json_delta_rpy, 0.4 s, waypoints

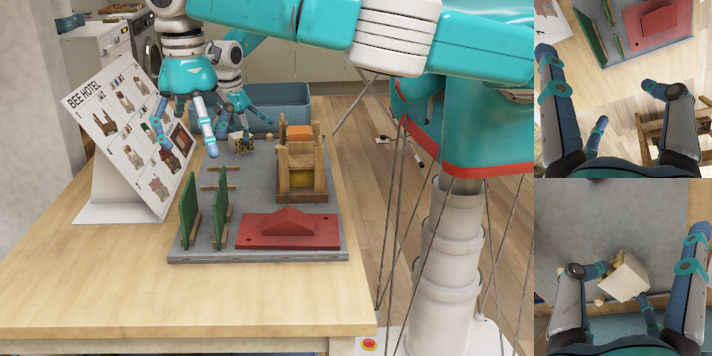R 502 -217 53, -11 -5 -99, 36 -93 1, 55, tips 0 -34 124, 95 0 109, 0 35 123, -93 0 112. L 577 269 244, 0 0 -100, -95 -32 0, 68, tips 0 41 123, 95 0 110, 0 -41 123, -96 0 109. Base. Camera 514 966 515, -6 -89 -45, -100 9 -4

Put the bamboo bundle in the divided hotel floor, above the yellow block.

{"right": {"position": {"x": 0.5, "y": -0.1, "z": 2.1}, "grip": 0.31, "thumb": {"thumb_x": 0.0, "thumb_y": 9.5, "thumb_z": -3.3}, "index": {"index_x": -8.6, "index_y": 0.0, "index_z": 6.7}, "middle": {"middle_x": 0.0, "middle_y": -14.6, "middle_z": -4.5}, "ring": {"ring_x": 6.3, "ring_y": 0.0, "ring_z": 4.2}}, "left": {"position": {"x": -0.1, "y": 0.0, "z": 0.0}, "thumb": {"thumb_x": 0.0, "thumb_y": -0.2, "thumb_z": 0.0}, "index": {"index_x": 1.4, "index_y": 0.0, "index_z": -1.3}, "middle": {"middle_x": 0.0, "middle_y": -1.1, "middle_z": 0.0}, "ring": {"ring_x": -0.1, "ring_y": 0.0, "ring_z": 0.2}}}
